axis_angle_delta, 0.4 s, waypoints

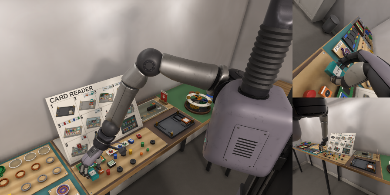R 502 39 39, 0 1 -100, 52 86 1, 25, tips 12 20 104, 21 57 105, 5 57 105, -8 34 51. Base. Camera 170 487 724, 25 -82 -52, -94 -32 6

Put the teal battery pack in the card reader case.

position: -3.3 -7.4 3.1; rotation: 0.03 0.67 0.74 0.6; gripper: 1.0; thumb: 0.2 2.2 -0.7; index: -0.2 -1.2 -0.4; middle: -0.1 -1.1 -0.4; ring: 0.0 0.1 -0.3
base: 0.0 0.0 0.0
